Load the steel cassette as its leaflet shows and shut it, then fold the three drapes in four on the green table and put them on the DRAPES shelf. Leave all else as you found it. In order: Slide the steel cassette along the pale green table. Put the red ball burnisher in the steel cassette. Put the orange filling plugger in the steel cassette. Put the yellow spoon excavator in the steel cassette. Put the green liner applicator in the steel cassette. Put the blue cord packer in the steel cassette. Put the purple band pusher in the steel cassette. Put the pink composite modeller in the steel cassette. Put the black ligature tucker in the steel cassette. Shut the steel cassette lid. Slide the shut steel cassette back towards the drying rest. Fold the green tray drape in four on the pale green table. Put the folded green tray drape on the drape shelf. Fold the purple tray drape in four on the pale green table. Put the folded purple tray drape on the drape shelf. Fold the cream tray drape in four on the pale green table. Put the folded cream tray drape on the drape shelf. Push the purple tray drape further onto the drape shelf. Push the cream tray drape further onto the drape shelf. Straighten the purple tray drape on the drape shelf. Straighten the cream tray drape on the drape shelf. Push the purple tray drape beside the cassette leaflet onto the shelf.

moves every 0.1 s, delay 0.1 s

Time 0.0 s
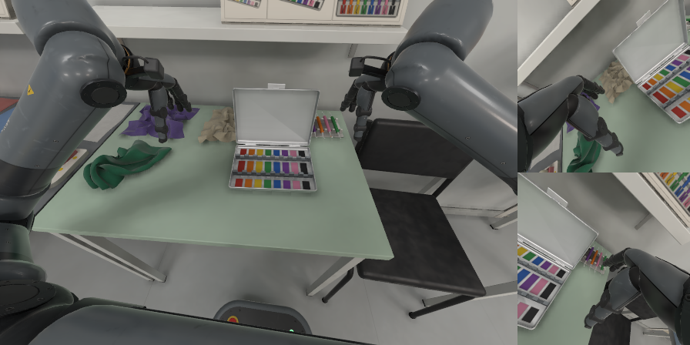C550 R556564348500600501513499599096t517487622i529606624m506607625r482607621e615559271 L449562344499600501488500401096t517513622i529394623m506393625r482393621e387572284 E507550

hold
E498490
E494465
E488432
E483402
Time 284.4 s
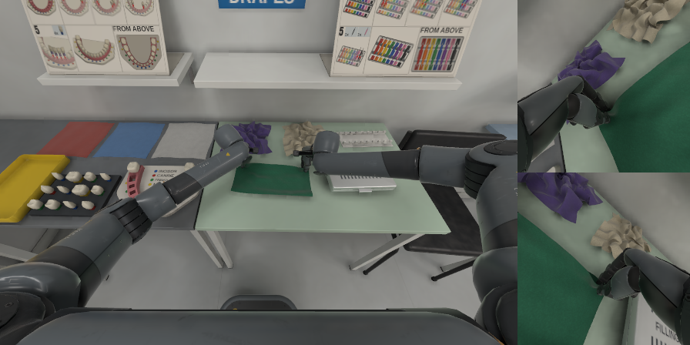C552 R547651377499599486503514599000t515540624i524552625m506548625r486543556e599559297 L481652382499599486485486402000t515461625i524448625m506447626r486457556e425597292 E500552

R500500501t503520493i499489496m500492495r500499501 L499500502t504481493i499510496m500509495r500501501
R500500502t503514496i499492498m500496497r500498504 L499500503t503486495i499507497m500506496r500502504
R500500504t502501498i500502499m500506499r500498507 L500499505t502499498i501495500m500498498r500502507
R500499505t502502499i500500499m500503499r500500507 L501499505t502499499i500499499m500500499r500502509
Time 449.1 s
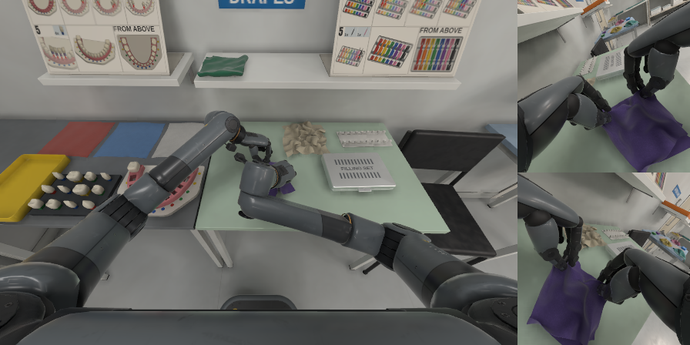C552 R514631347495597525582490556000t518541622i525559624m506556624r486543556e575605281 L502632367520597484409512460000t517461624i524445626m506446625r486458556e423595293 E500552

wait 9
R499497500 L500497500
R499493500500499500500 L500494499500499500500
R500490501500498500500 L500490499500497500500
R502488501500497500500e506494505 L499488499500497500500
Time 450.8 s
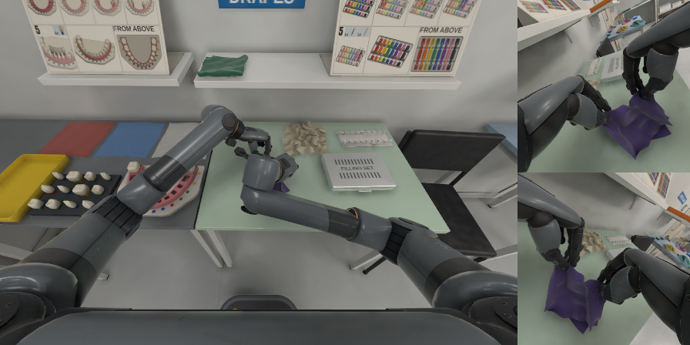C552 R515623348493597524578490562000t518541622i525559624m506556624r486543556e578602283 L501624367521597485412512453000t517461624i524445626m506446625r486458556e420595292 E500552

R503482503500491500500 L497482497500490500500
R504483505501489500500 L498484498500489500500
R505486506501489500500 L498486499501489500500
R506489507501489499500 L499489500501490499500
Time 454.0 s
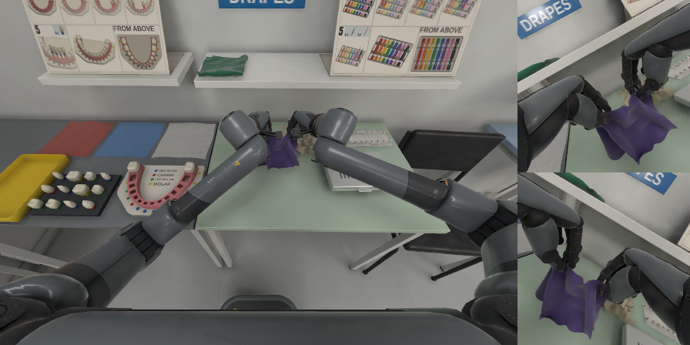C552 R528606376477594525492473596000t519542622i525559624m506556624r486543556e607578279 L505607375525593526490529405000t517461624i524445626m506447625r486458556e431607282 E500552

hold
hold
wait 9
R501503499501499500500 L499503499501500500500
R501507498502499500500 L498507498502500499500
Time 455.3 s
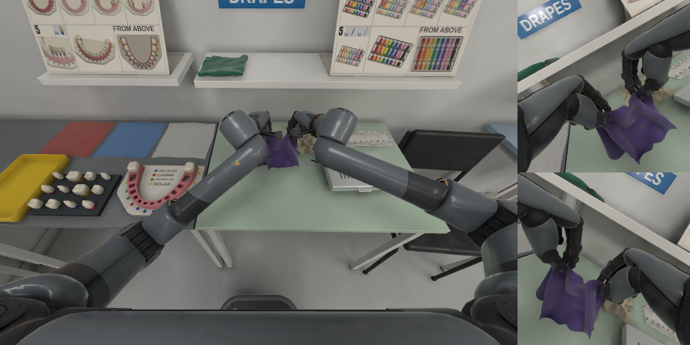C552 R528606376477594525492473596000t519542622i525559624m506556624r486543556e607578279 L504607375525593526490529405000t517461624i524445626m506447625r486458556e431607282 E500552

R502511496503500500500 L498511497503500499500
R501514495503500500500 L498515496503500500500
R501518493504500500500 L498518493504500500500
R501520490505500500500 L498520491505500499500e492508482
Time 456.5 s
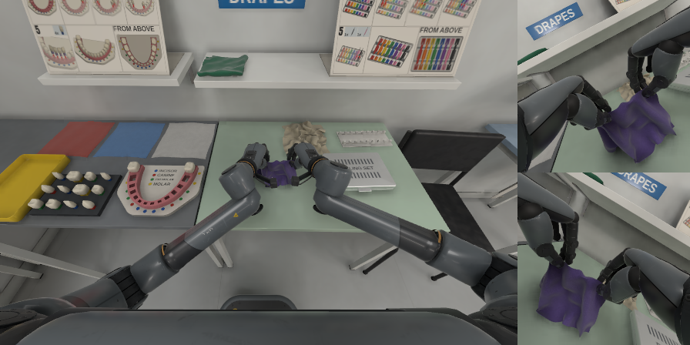C552 R529626362478589540491457590000t519542622i525559624m506556624r486543556e608593259 L503627362526587542491546411000t517461624i524445626m506447625r486458556e425617259 E500552

R499515481504500500500 L500515481504500500500
R500516481504500500500 L500515482504500499500
R500516482503500500500 L500516483504500499500
R500515482503500500500 L499516483503499500500
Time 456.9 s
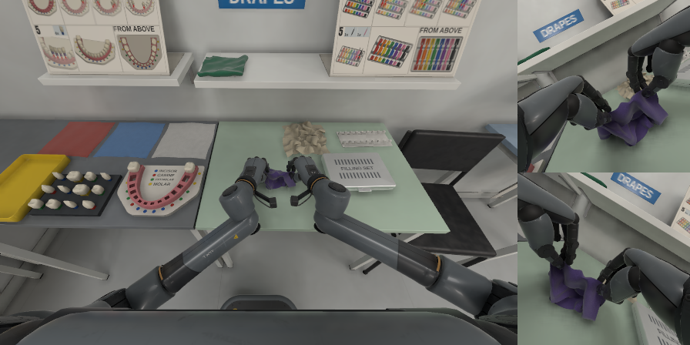C552 R529632354478586546491451587000t519542622i525559624m506556624r486543556e607599249 L503634354527584547491551414000t517461624i524445626m506447625r486458556e424620249 E500552

R499516482503500500500 L499516483503499500500e500502479
R499517482503500500500 L500516483503500500500
R500516483503500500500e494506478 L500517483503500500500
R500516483503500500500 L500517483503500499500
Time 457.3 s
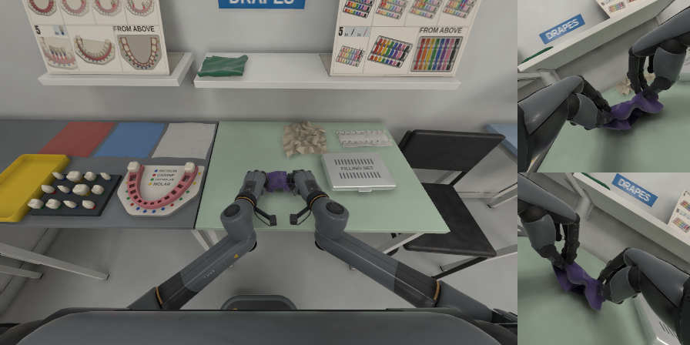C552 R529639347479584550491447585000t519542622i525559624m506556624r486543556e604603238 L503641346526582551491555417000t517461624i524445626m506447625r486458556e424621239 E500552

R500517483502500500500 L500517484
R499516483502500500500 L500516484502500500500
R499514485502499500500 L500514485503500500500
R500512487502499500500 L499512488
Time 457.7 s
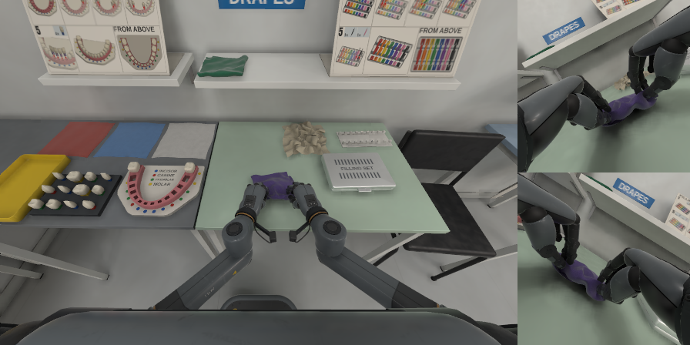C552 R529646339479582553491444582000t519542622i525559624m506556624r486543556e600606229 L503648339527580554491558419000t517461624i524445626m506447625r486458556e426621230 E500552

R500509491 L499509492
R500506494501500500500 L500506494501500500500
R500503497 L500503497
hold
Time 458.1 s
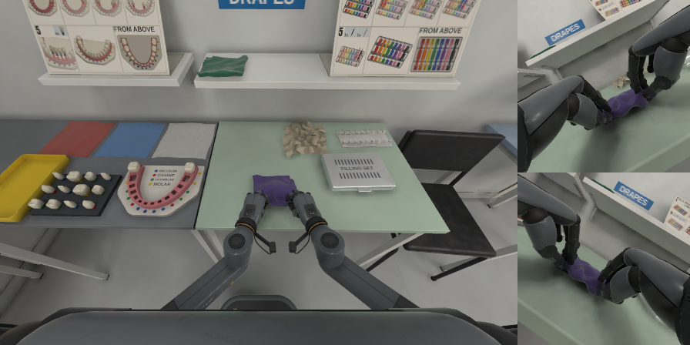C552 R529650335479581555490442581000t519542622i525559624m506556624r486543556e598607223 L503652335527578556491560421000t517461624i524445626m506447625r486458556e425620227 E500552

hold
L500500500
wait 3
R501499501
hold
hold
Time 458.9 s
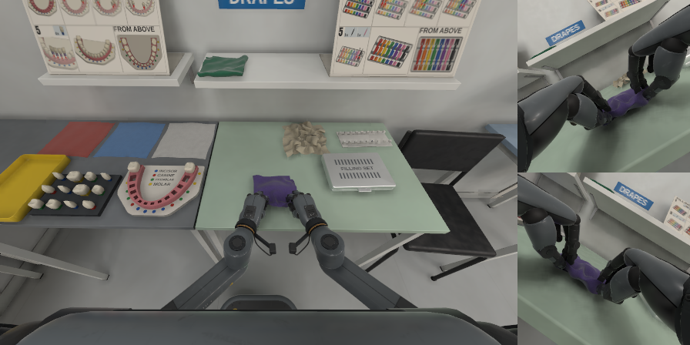C552 R529651335479581555490442581000t519542622i525559624m506556624r486543556e598607223 L503653334527578556491560421000t517461624i524445626m506447625r486458556e425620227 E500552

hold
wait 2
R500496503 L501495504
R501491506499500501500 L501489507499500499500
R502485510498501501500 L502483510498500499500
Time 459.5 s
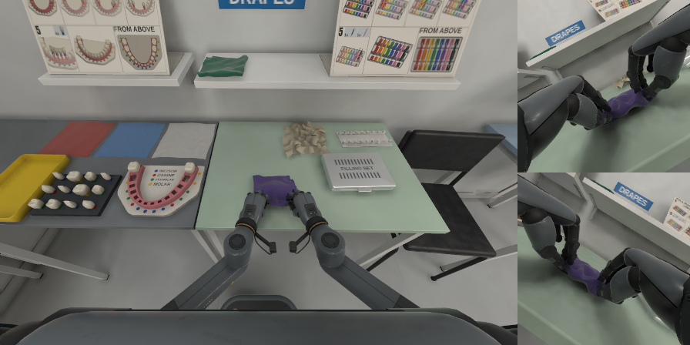C552 R529649336479581555491442581000t519542622i525559624m506556624r486543556e598607223 L503651336527578556491560421000t517461624i524445626m506447625r486458556e425620227 E500552

R503479513498501500500 L503479513497500500500
R504473516497500500500 L503474516497500501500
R505470519496500500500e520485530 L504470519497500501500e499502526
R505469521497500500500e519483532 L504468520497500500500
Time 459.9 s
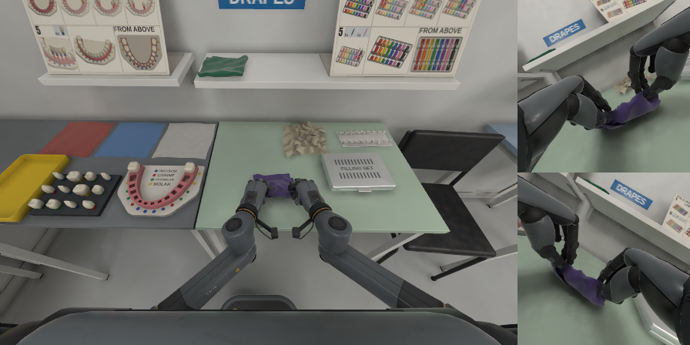C552 R530639342478583552491446583000t519542622i525559624m506556624r486543556e603604230 L504641342527580553491557418000t517461624i524445626m506447625r486458556e427621231 E500552

R504468521497500500500 L504468520497500500500
R503467520 L503467519498500501500
R504467520499501499500 L503467519498500501500
R504467521499501499500 L503467519
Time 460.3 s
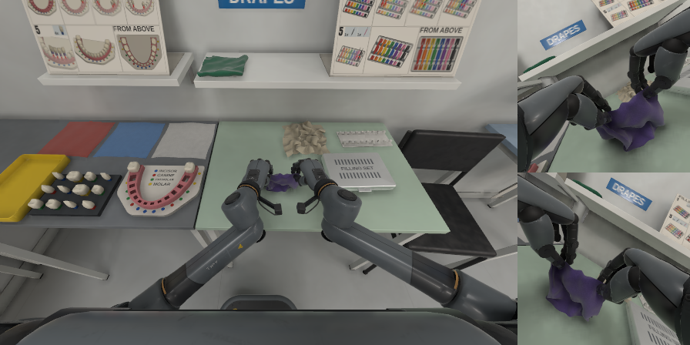C552 R532625350478585549491449585000t519542622i525559624m506556624r486543556e610597243 L506627350527582550491554416000t517461624i524445626m506447625r486458556e428621244 E500552

R504468521499500500500e509481526 L503468520499500500500e504495531
R503468521e508480525 L503467520
R503468520499500500500 L502467519
R503466518500500500500 L502467517
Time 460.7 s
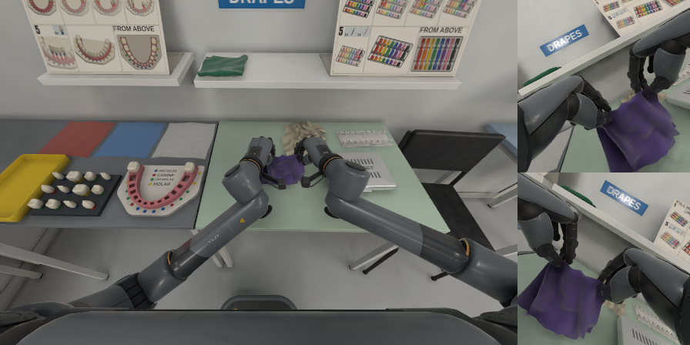C552 R533611360478585547492450586000t519542622i525559624m506556624r486543556e613589254 L507613359527583549491552415000t517461624i524445626m506447625r486458556e430619257 E500552

R504465515502500500500 L503465515502500500500
R504465512504500500500 L503465512504500500500
R504463511505500499500 L502464511505500500500
R503463510505501499500e503485510 L502463510505500500500e504490520
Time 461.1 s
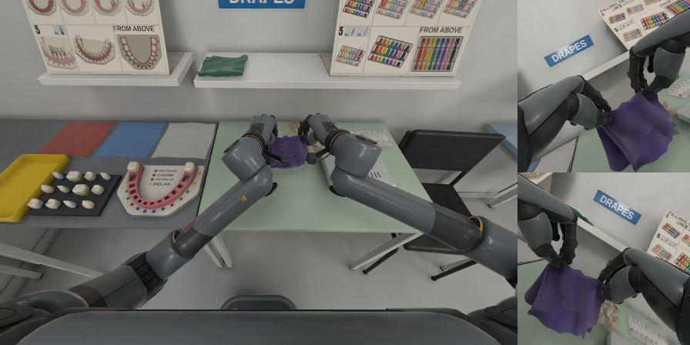C552 R535596366478584550491447584000t519542622i525559624m506556624r486543556e615582261 L509598366527581552491555417000t517461624i524445626m506447625r486458556e434616268 E500552

R503464510506501500500e503485509 L502464509505500500500e503489520
R503464510506500500500e503487508 L502464509506500499500e504490519
R504464510505500499500 L503464509506500499500e501487522
R504463509505500499500 L503464509505500500500e500485523
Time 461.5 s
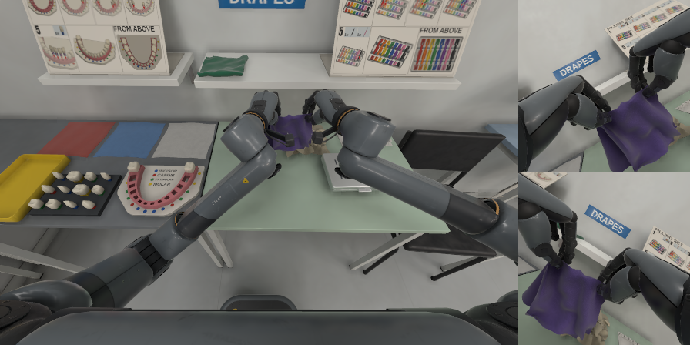C552 R536580370479579557491440580000t519542622i525559624m506556624r486543556e616576265 L510582370528577558492562422000t517461624i524445626m506447625r486458556e436612277 E500552

R504463510506500500500 L502465510505500500500e498482524
R503464510506500500500 L502465510505500500500e499483522
R503464510505500500500 L502464509506500500500e503484519
R504463509505500500500 L502464509506500500500e506485517
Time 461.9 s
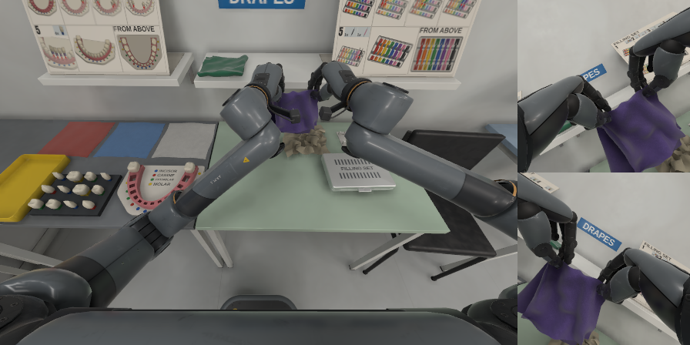C552 R537564375479575563491434575000t519542622i525559624m506556624r486543556e617570269 L511566375528572564492568427000t517461624i524445626m506447625r486458556e436604287 E500552

R504464509506500499500 L503464510505500499500e507484517
R504464510506501499500 L503464510505500499500
R503464512505500500500 L502465511506500500500
R503465514505500500500 L501466514506500500500
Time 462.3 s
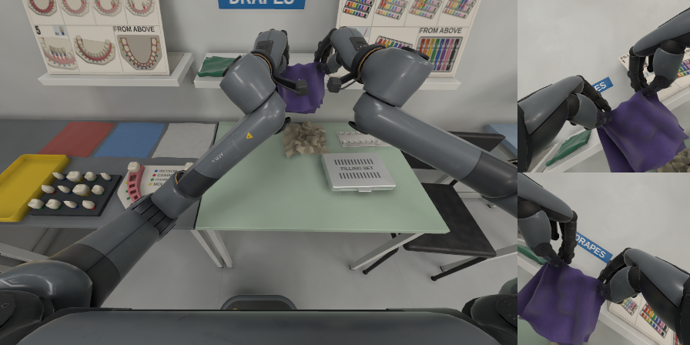C552 R539548379480570569490429569000t519542622i525559624m506556624r486543556e616565273 L513550379528567569492573432000t517461624i524445626m506447625r486458556e439597295 E500552

R503466516506500500500 L502467516505500500500
R503467518506500500500 L502468518505500499500
R503469518505500499500 L502469519505500499500
R502473516504500500500 L501473517505500500500
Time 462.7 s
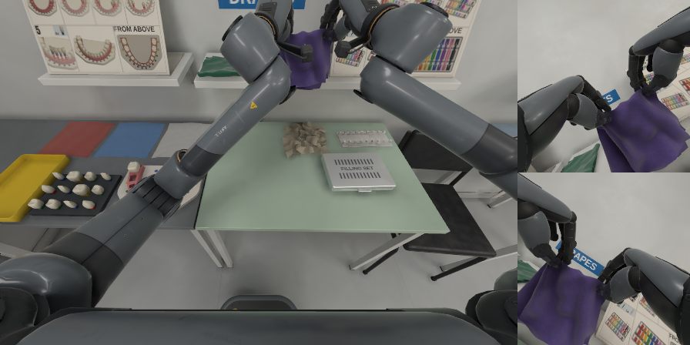C552 R540533387480564574490423564000t519542622i525559624m506556624r486543556e614561279 L514535387529561574493578438000t517461624i524445626m506447625r486458556e443589301 E500552

R501477514504501500500 L500478514504500500500e501483510
R501483511 L500484510503500500500
R501488507502500500500 L499488508502500500500
R501494503e500496501 L500494504
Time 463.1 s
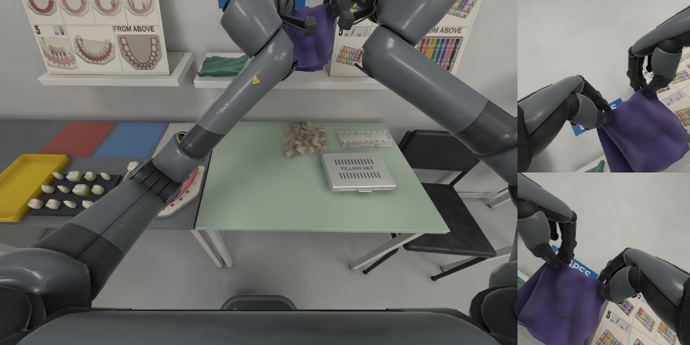C552 R541524392480561577490421561000t519542622i525559624m506556624r486543556e611557285 L514526392529557577492581442000t517461624i524445626m506447625r486458556e444581306 E500552

R501498501501500500500
hold
hold
hold
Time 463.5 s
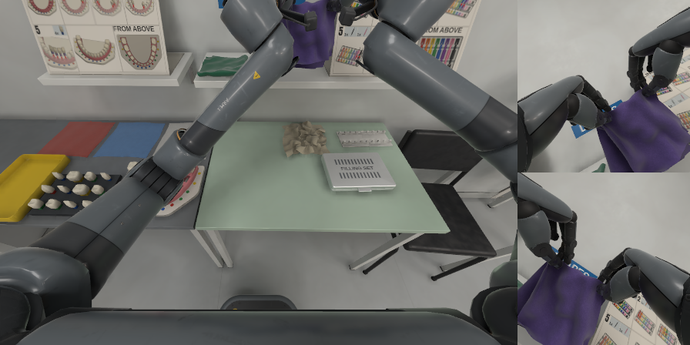C552 R541522393480560577490420560000t519542622i525559624m506556624r486543556e610556285 L514525393529557577492581443000t517461624i524445626m506447625r486458556e445580306 E500552

L499500500
hold
hold
hold
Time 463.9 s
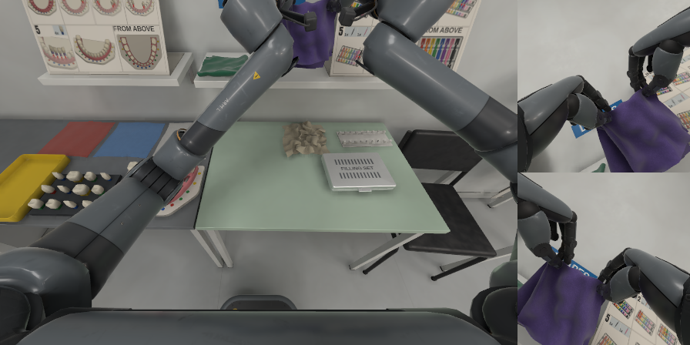C552 R541523393480560577490420560000t519542622i525559624m506556624r486543556e610556285 L514525393529557577492581443000t517461624i524445626m506447625r486458556e445580306 E500552

hold
hold
hold
hold
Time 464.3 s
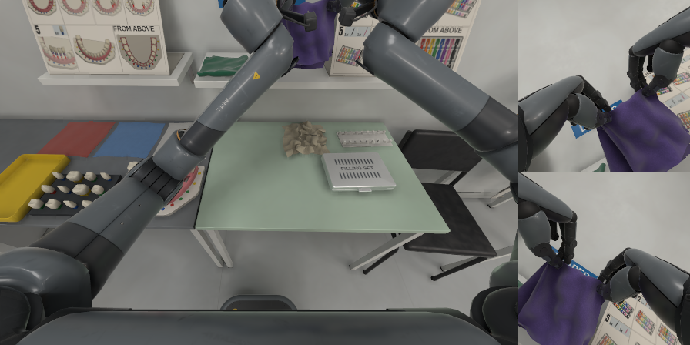C552 R541523393480560577490420560000t519542622i525559624m506556624r486543556e610556285 L514525393529557577492582443000t517461624i524445626m506447625r486458556e445580306 E500552

hold
hold
B501500500
B509500500
B523500500
